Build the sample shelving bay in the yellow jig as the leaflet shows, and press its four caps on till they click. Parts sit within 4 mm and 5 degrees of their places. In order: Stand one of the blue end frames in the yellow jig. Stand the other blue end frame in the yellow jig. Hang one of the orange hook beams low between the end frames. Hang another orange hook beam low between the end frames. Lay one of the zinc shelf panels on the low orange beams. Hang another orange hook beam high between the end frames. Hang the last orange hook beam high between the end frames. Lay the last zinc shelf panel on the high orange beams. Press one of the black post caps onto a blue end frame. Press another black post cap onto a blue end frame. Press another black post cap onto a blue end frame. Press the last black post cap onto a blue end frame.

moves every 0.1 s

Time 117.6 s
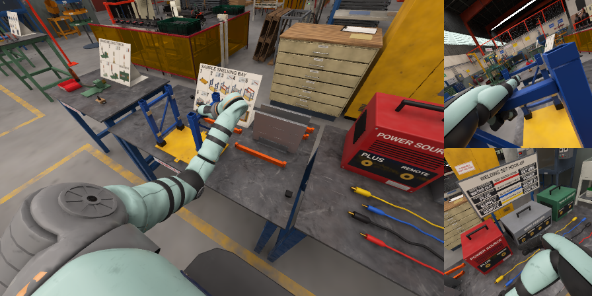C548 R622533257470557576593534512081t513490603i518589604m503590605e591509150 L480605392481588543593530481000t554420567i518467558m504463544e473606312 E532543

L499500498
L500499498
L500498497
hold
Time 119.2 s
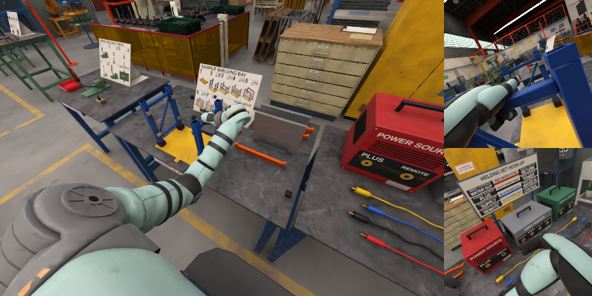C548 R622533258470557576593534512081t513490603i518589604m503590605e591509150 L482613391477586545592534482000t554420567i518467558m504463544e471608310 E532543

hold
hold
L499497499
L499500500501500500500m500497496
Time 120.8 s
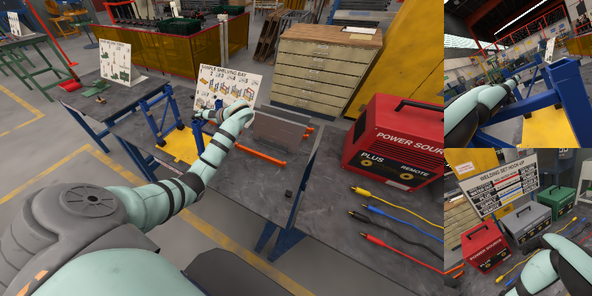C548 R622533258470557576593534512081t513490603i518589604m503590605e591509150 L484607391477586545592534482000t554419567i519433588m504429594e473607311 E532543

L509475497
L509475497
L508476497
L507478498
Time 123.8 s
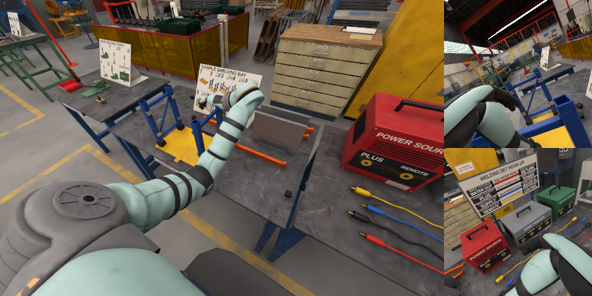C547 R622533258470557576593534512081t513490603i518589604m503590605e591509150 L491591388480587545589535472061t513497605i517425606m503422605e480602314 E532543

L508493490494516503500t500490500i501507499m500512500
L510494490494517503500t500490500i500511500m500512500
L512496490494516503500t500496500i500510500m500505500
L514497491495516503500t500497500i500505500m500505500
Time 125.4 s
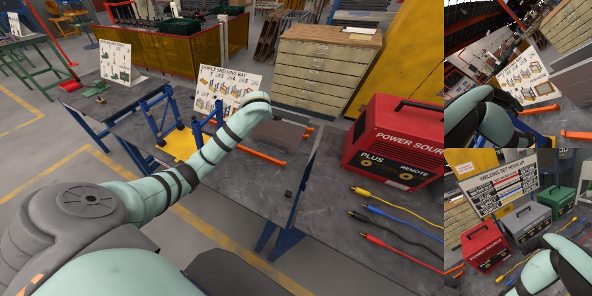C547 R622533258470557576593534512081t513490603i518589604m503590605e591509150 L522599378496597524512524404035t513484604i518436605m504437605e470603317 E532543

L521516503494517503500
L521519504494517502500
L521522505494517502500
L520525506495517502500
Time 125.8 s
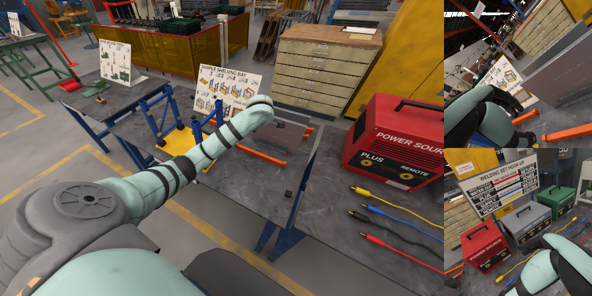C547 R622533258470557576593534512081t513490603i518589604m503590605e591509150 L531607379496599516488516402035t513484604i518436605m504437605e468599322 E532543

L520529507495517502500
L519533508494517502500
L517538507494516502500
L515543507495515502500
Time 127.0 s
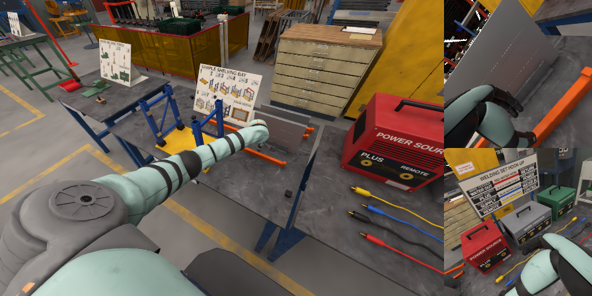C547 R622533258470557576593534512081t513490603i518589604m503590605e591509150 L544645384493600504447500415036t513484604i518436605m504437605e471595324 E532543

L498503500
L498509500500501500500
L498516500
L498520501
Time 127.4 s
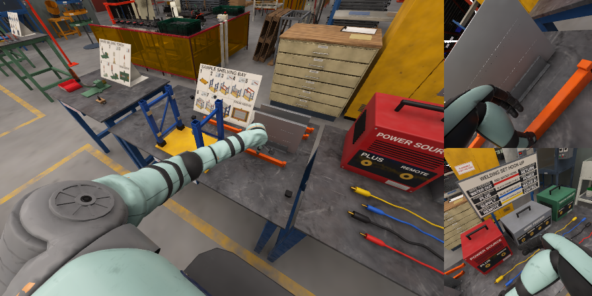C548 R622533258470557576593534512081t513490603i518589604m503590605e591509150 L544651385493600504446500416036t513484604i518436605m504437605e472596323 E532543

L498521500
L498520500
L498514500
L498508499
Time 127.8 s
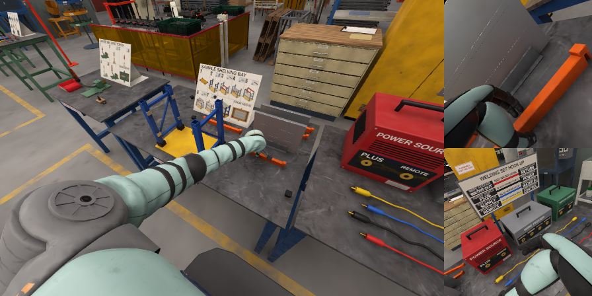C548 R622533258470557576593534512081t513490603i518589604m503590605e591509150 L543659385493600504446500416036t513484604i518436605m504437605e475597321 E532543

L498503499
L499500500
hold
Lt500498500i500502500m500502500
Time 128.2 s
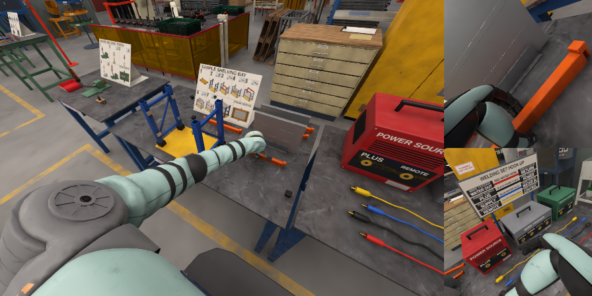C547 R622533258470557576593534512081t513490603i518589604m503590605e591509150 L543660385493600504446500416036t513484604i518436605m504437605e476597321 E532543

Lt500495500i500505500m500505500
hold
Lt500496500i500504500m500505500
Lt500497500i500504500m500505500
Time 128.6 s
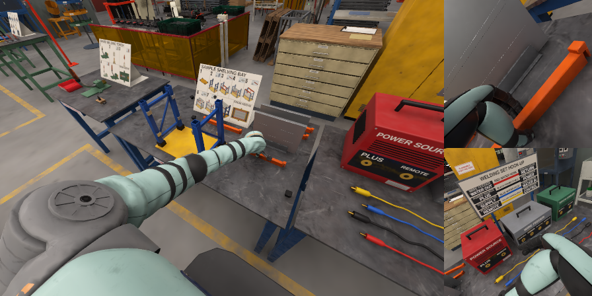C548 R622533258470557576593534512081t513490603i518589604m503590605e591509150 L543660385493600504446500416025t513479604i518442605m504442605e476597321 E532543

Lt499497500i500504500m500505500
Lt499497500i500504500m500505500
Lt500497500i500504500m500505500
Lt500497500i500504500m500505500
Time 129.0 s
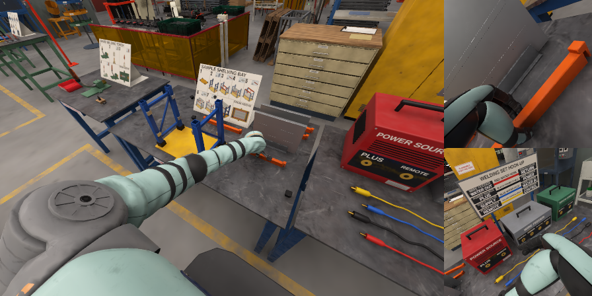C548 R622533258470557576593534512081t513490603i518589604m503590605e591509150 L543660385493600504446500416017t513476604i518447605m504448605e476597321 E532543

Lt500496500i500505500m499500500
Lt500496500i500505500m500499500
Lt500501500i500502500m500501500
Lt500496499i500503499m500503499
Lt501491497i499505497m500505498
Lt501487496i499507497m500505498
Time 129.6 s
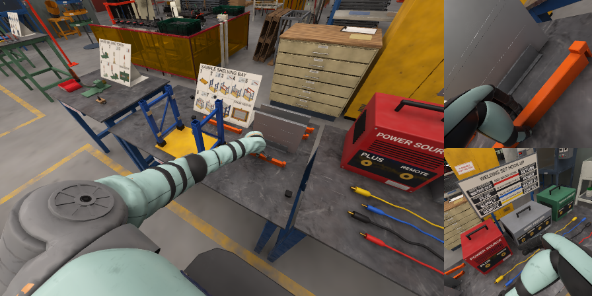C548 R622533258470557576593534512081t513490603i518589604m503590605e591509150 L543660385493600504446500416012t513474604i517450605m503450605e476597321 E532543

hold
hold
Li500507498
hold
hold
L499497499
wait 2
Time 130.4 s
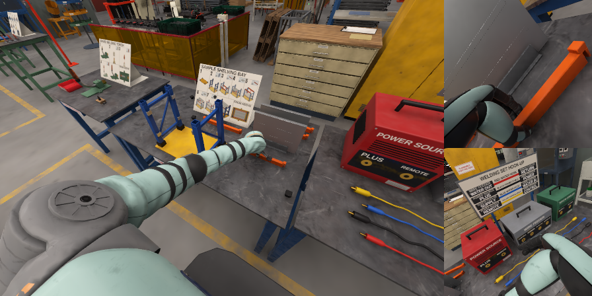C548 R622533258470557576593534512081t513490603i518589604m503590605e591509150 L543660385493600504446500416012t513474604i518450605m503450605e476597321 E532543

L499493499
L499488499500500499500e496496504
L499483499e494496505
L499479499
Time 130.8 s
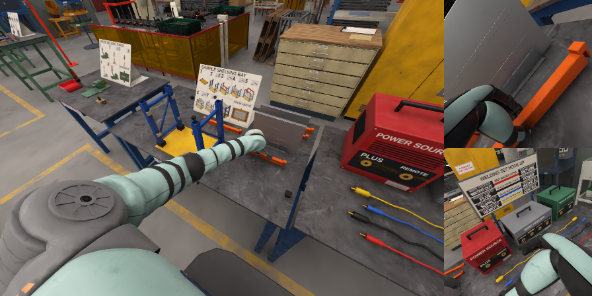C547 R622534258470557576593534512081t513490603i518589604m503590605e591509150 L544656385494600504446500416012t513474604i518450605m503450605e474596322 E532543

L498483500
L499488500
L500493499
hold
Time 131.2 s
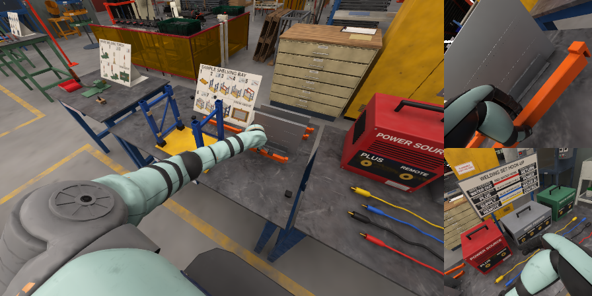C547 R622534258470557576593534512081t513490603i518589604m503590605e591509150 L543651385494600504446500416012t513474604i518450605m503450605e472596323 E532543

hold
L498488497
L497477494
L494464490
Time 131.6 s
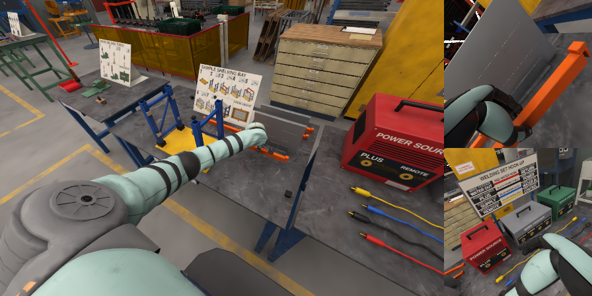C547 R622534258470557576593534512081t513490603i518589604m503590605e591509150 L543647384494600505446500416012t513474604i518450605m503450605e470596323 E532543

L492454487
L489450485499499500500
L488450484e487495506
L486451485e488494507
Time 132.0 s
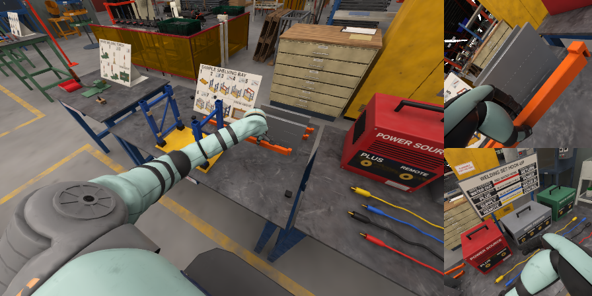C547 R622534258470557576593534512081t513490603i518589604m503590605e591509150 L539627378494600504447500415012t513474604i518450605m503450605e462596325 E532543

L484451485e490494506
L482451484e491494506
L479451484e492492506
L476453484e491491506
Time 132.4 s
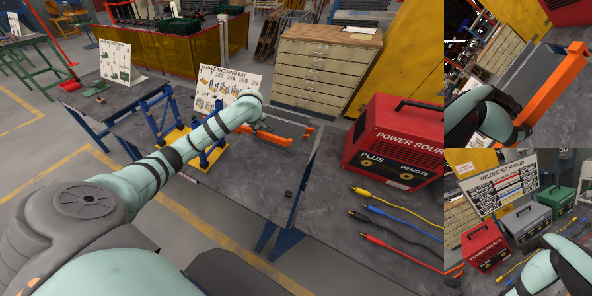C548 R622533258470557576593534512081t513490603i518589604m503590605e591509150 L531606371494600504447501415012t513474604i518450605m503450605e457593327 E532543

L474455484499499501500e490489507
L470458485e486488509
L467460486500499501500
L462464486
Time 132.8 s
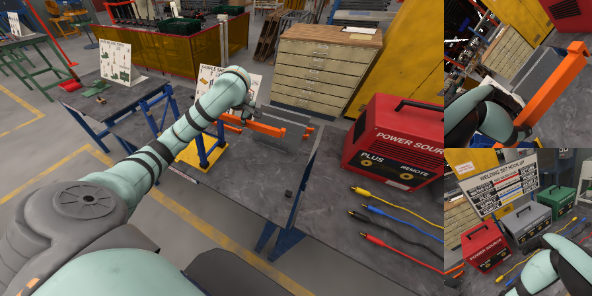C548 R622533258470557576593534512081t513490603i518589604m503590605e591509150 L518588364494600505448501415012t513474604i518450605m503450605e450588331 E532543

L458468487499499500500e458471509
L454475489e449469504
L451482490
L448490493499499501500
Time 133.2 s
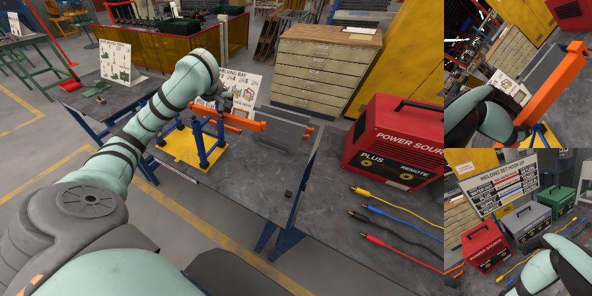C547 R622533258470557576593534512081t513490603i518589604m503590605e592509150 L499578360494600505448501414012t513474604i518450605m503450605e430578332 E532543

L448497496e457502479
L449505498499499500500e464515473
L450511500e471524469
L451517503e480530467
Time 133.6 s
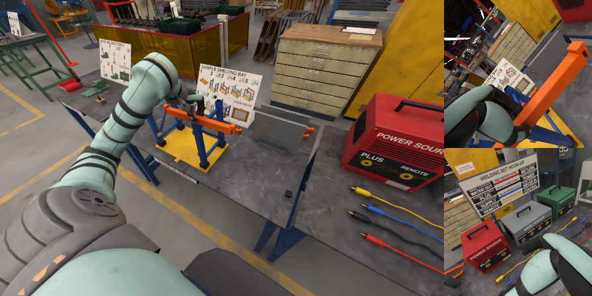C548 R622533258470557576593534512081t513490603i518589604m503590605e592509150 L477580359495600504449501414012t513474604i518450605m503450605e414584320 E532543

L453521505500499501500e489534465
L456526506e498537466
L458529508e506536467
L460532510500498501500e512534470
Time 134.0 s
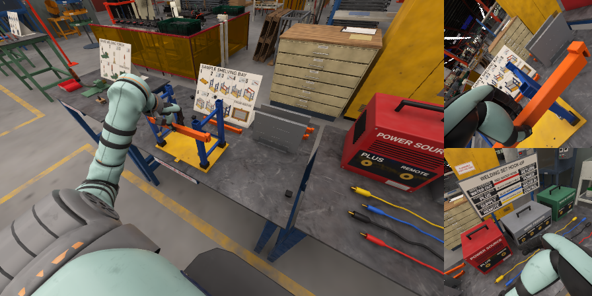C547 R622533258470557576593534512081t513490603i518589604m503590605e592509151 L458591362495600504449501414012t513474604i518450605m503450605e413601305 E532543

L462534511e516530473
L465536513e519526478
L468537515e519520483
L472539517500499501500e518516487
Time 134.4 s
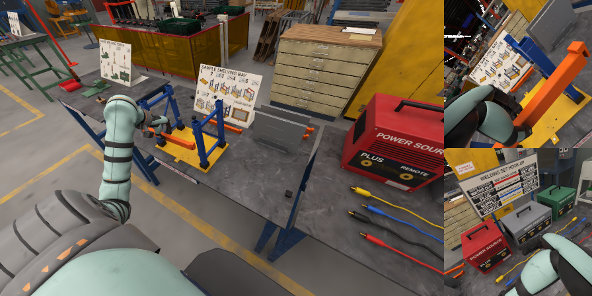C547 R622533258470557576593534512081t513490603i518589604m503590605e592509151 L442608369495600504451501413012t513474604i518450605m503450605e420612295 E532543

L476540519
L484538521
L491534522
L498524518501499501500
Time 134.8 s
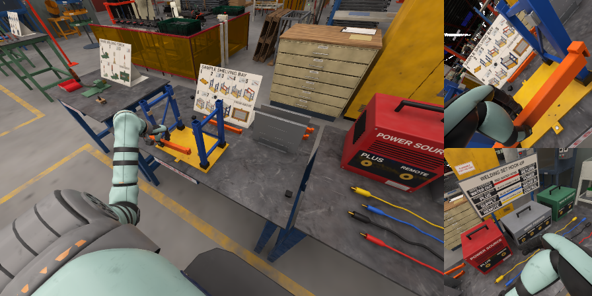C547 R622533258470557576593534512081t513490603i518589604m503590605e592509151 L435625378495600503451500413012t513474604i518450605m503450605e426615294 E532543

L502513512
L502505506
L501500501t500489497
hold
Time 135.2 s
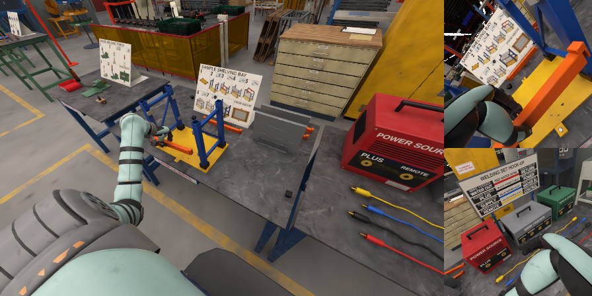C547 R622533258470557576593534512081t513490603i518589604m503590605e592509150 L435629382494600504452500412012t513474604i518450605m503450605e427615295 E532543

hold
hold
hold
hold
hold
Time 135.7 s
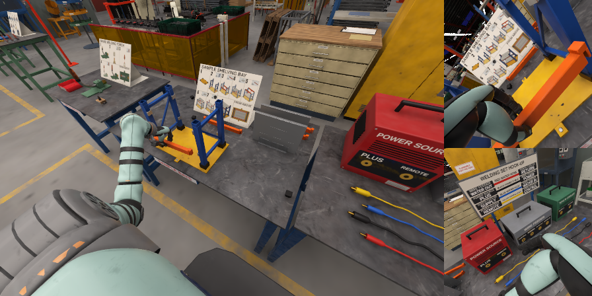C547 R622533258470557576593534512081t513490603i518589604m503590605e592509150 L435629382494600504452501412012t512474604i518450605m503450605e428615295 E532543

L500498498
hold
hold
hold
L502498503
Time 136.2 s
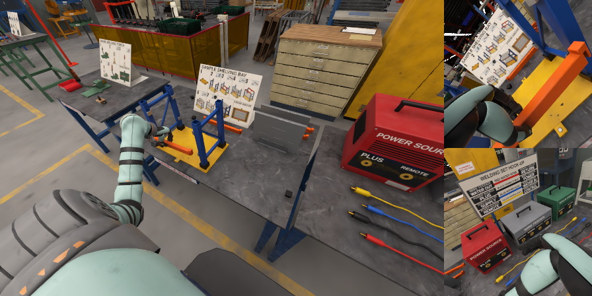C547 R622533258470557576593534512081t513490603i518589604m503590605e592509151 L436629382494600504452501412012t512474604i518450605m503450605e428615295 E532543

L505498507500498500500
L507499510501497500500e510500508
L509499512
L509498511501499500500
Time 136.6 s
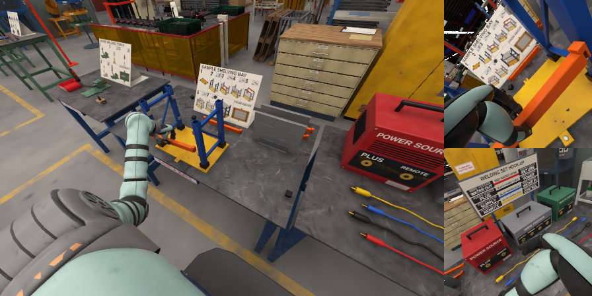C547 R622533258470557576593534512081t513490603i518589604m503590605e592509151 L438630386494600504454501411012t512474604i518450605m503450605e431615298 E532543

L508498508
L506498504500501500500
L506498501500502500500
L505498502500504500500
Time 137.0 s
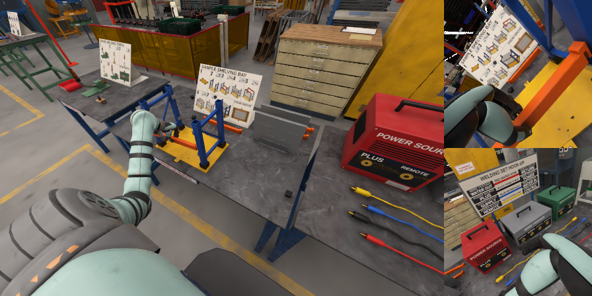C547 R622533258470557576593534512081t513490603i518589604m503590605e592509150 L442630389494600504454501411012t512474604i518450605m503450605e432614301 E532543

L504498504500506499500
L503498505501505499500
L502499504501504500500
L501499502500503500500
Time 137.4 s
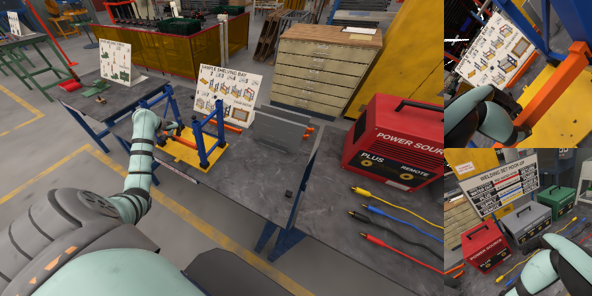C548 R622533258470557576593534512081t513490603i518589604m503590605e592509150 L443630391495600505448502415012t512474604i518450605m503449605e432613303 E532543

L500498501
hold
hold
L499500499501500501500
